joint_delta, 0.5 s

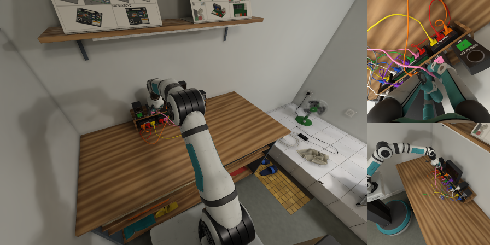R joints -1 45 68 -1 44 3, 824 10 222, 39 -1 -92, 92 -2 39, 25, tips 0 28 99, 8 -2 146, 11 12 147, -11 13 147, -10 -1 148. Torso joints 683. Base. Camera 20 153 835, 67 -30 -68, -41 -91 0

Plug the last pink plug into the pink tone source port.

R496537493503469503485t500500500i494502497m490495495r509496496l507504496 B500500500
